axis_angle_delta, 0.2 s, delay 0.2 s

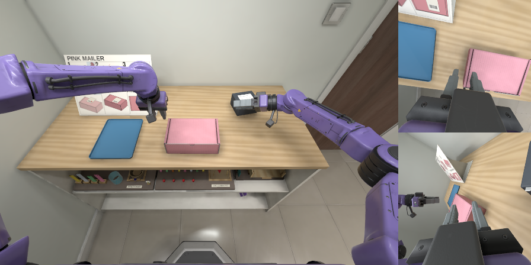R 671 -169 156, 28 91 -31, 52 -42 -75, 35. L 589 158 174, 29 0 -96, -1 -100 0, 30. Base. Head 0 50. Camera 127 0 618, 64 0 -77, 0 -100 0

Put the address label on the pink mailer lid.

right position: 1.6 -5.2 0.1; rotation: 0.52 0.54 -0.66 19.7
left position: 0.0 0.0 0.0
base: 0.0 0.0 0.0
